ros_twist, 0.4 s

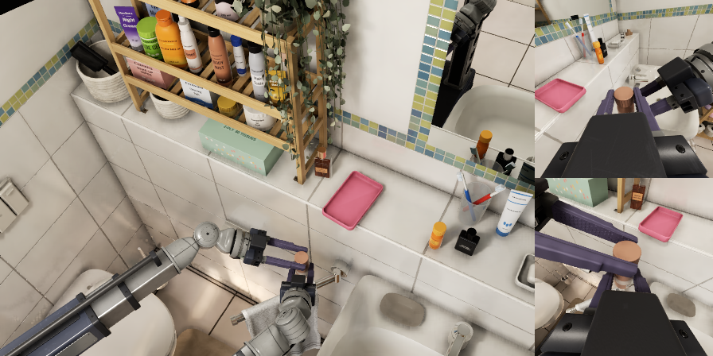R 662 -240 36, 75 35 -56, 42 -91 -1, 33. L 661 -240 90, 37 -87 -33, -92 -39 -1, 34. Camera 153 -597 1393, 43 35 -83, 52 -85 -9

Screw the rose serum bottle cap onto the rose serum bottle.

right_twist: {linear: {x: 0.001, y: 0.000, z: 0.000}, angular: {x: 0.00, y: -0.02, z: 0.63}}
right_gripper: {position: 0.018}
left_twist: {linear: {x: 0.001, y: -0.002, z: 0.000}, angular: {x: 0.00, y: 0.00, z: -0.58}}
left_gripper: {position: 0.018}
